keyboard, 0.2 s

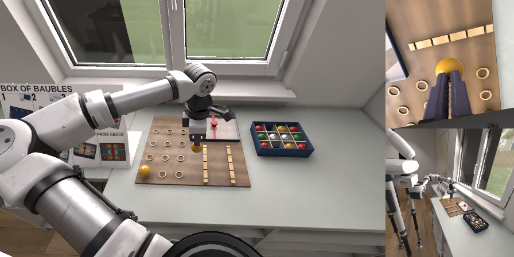R 15 431 371, 0 100 0, -4 0 -100, 5. Base. Head 16 45. Camera 559, 0 71 71, 100 0 0

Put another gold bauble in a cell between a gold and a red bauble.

> d43 r4 w20
